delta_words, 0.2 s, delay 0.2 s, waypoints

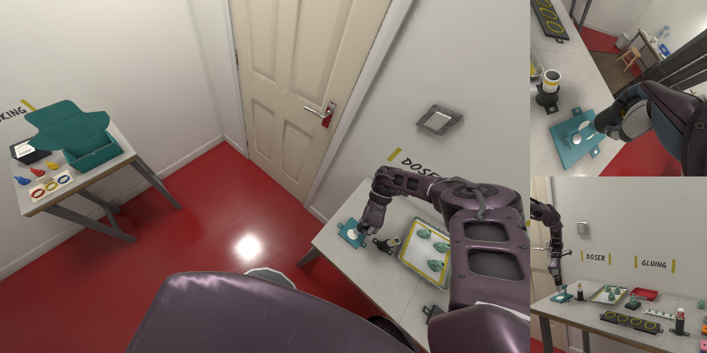R 374 644 207, 0 100 -1, -30 -1 -96, 32, tips 13 16 104, 20 61 106, 5 62 105, -8 36 47, -18 35 43. Base. Camera 785, 0 84 55, 100 0 0

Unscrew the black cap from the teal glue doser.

R left 2 away 1 cw 21 open 10t500494500i500506500m500506500r500500500l500500500 B500500500
